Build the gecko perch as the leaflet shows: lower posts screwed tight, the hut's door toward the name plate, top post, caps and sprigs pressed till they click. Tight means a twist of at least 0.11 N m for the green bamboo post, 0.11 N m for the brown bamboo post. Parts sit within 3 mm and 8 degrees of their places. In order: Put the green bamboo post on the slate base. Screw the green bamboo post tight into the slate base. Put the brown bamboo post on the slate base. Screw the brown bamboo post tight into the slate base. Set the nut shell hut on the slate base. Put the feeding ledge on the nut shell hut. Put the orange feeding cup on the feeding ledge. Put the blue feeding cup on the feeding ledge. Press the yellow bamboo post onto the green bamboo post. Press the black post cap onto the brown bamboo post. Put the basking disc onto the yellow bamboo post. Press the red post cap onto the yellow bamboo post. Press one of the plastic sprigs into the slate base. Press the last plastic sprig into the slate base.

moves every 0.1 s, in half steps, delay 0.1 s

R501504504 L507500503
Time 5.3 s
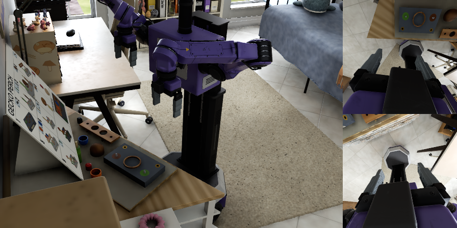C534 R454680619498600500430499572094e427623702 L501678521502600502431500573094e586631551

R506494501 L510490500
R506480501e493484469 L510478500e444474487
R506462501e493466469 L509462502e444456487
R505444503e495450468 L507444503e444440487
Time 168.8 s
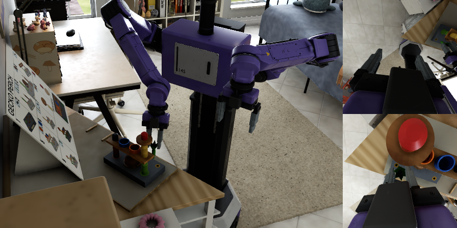C534 R491720518494594467401499514030e457613593 L555662480501600502414500551094e629615532

hold
R508504500498500500496
R505500503498500500508
hold
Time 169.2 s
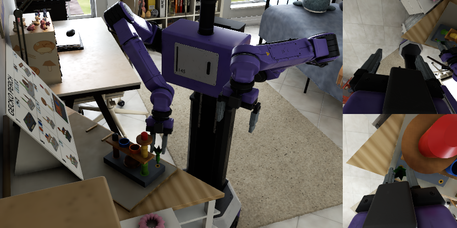C534 R494722516495594467401500514032e459615590 L554662480501600502414500551094e629615532

hold
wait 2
R505500503500500500505
hold
hold
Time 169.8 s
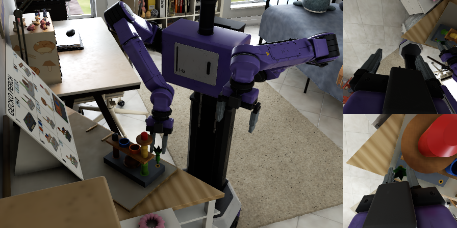C534 R494722516495594466401499514034e460615590 L554662480501600502414500551094e629615532

hold
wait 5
R505508503498498500500
R507518503
R507526503
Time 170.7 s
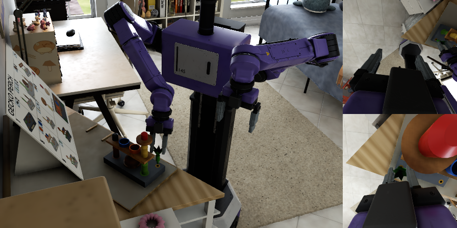C534 R494723516495594466401499514034e459615590 L554662480501600502414500551094e629615532

R507528503498500500500
R505528503
R505526503
Re479548478
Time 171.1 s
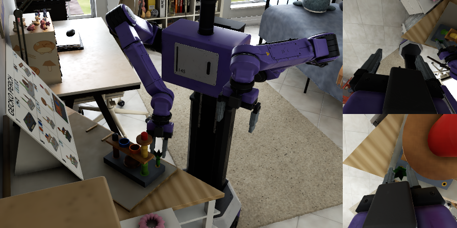C534 R494728516495594466401499514034e461617588 L554662480501600502414500551094e629615532

R505508505
hold
hold
hold
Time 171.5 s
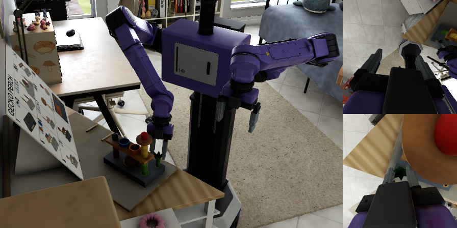C534 R494729516495594466401499514034e461618587 L554662480501600502414500551094e629616532

R505506503498500500490
R504512501
R504518501
R504520501
R506522499
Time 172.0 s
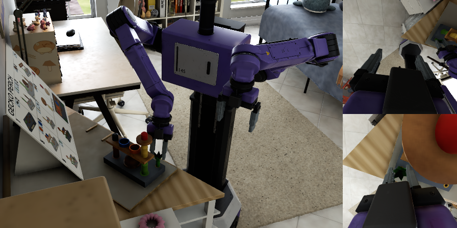C534 R494730516494594465401499514034e461618586 L554662481501600502414500551094e629615532

hold
R506524499
hold
hold
R504510501
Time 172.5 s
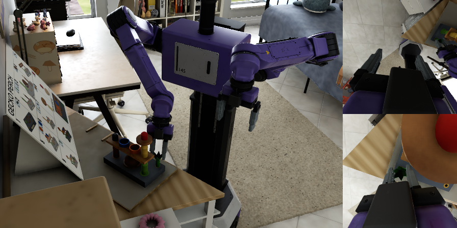C534 R494730516494593465401499514034e462618586 L554662481501600502414500551094e629616532

R505500503
R505498503
hold
hold
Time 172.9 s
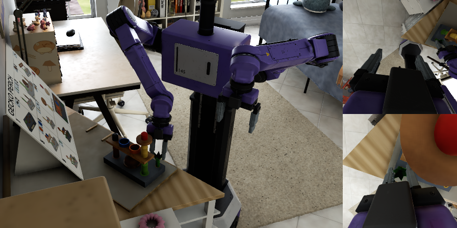C534 R494730516495594465401500514034e462618587 L554662480501600502414500551094e629616532

R507496503
hold
R507496503500500500512
hold
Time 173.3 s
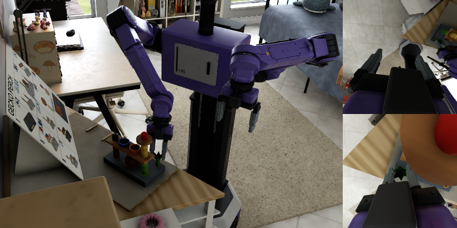C534 R494730516495594465401499514039e462618587 L554662480501600502414500551094e629616532

R506496507
R503480514
R495460526e460510513
R468442544502500500500e437498538
